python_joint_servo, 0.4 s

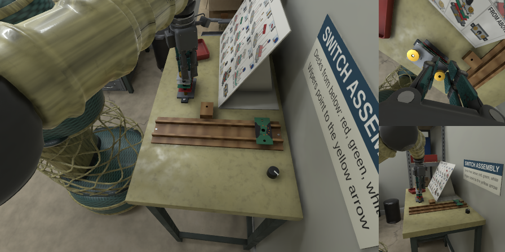R joints 121 34 74 122 -67 -79 -121, 564 -25 110, 0 0 -100, 37 -93 0, 24. Torso joints 426. Camera 643 -550 521, -11 59 -80, 99 7 -8
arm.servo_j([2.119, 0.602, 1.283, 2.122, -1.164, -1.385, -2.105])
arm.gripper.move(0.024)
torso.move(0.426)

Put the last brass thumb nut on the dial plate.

arm.servo_j([2.194, 0.605, 1.195, 2.130, -1.126, -1.325, -1.462])
arm.gripper.move(0.014)
